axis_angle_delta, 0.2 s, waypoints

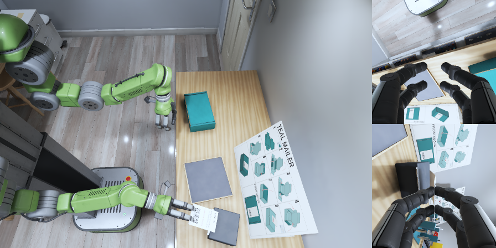R 605 -233 990, 93 -27 -24, 23 -7 97, 0, tips 18 -3 146, 18 6 146, -18 5 146, -18 -4 146. L 511 137 1050, 4 -26 -97, 39 89 -22, 22, tips 19 19 146, 18 -19 146, -18 -19 146, -18 19 146. Base. Camera 587 -348 1867, 1 51 -86, 100 -3 -1

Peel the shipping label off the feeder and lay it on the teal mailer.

right position: 0.0 0.0 0.0; thumb: 0.0 2.4 -1.5; index: 0.0 -3.2 -2.2; middle: 0.0 -3.7 -2.6; ring: 0.0 3.3 -2.4
left position: 0.0 0.0 0.0; index: 0.0 0.0 0.0; middle: 0.0 0.0 0.0
base: 0.0 0.0 0.0
